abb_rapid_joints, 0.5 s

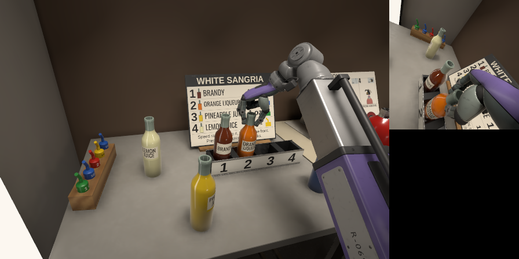R joints -11 123 151 31 -100 -46, 596 209 183, 0 0 -100, 37 93 0, 23, tips 15 27 122, 24 65 123, 7 66 123, -7 29 63, -17 31 56. Torso joints 420. Base. Camera -30 328 466, 88 9 -46, 11 -99 3
MoveAbsJ [-10.9,123.1,150.6,30.9,-99.6,-45.9], vmax, fine, tool0;
g_MoveTo 23.1;
Set_thumb [15.1,27.5,122.0];
Set_index [23.8,64.9,122.9];
Set_middle [6.5,66.3,122.8];
Set_ring [-7.4,28.5,63.5];
Set_little [-17.2,30.7,56.2];
Set_torso [420.0];
Set_base [0.0,0.0,0.0];

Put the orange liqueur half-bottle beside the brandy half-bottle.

MoveAbsJ [-10.9,124.6,161.8,31.0,-100.9,-45.1], vmax, fine, tool0;
g_MoveTo 38.2;
Set_thumb [15.3,18.7,121.8];
Set_index [23.8,73.8,122.9];
Set_middle [6.6,75.1,122.8];
Set_ring [-7.8,29.6,71.0];
Set_little [-17.4,31.6,61.3];
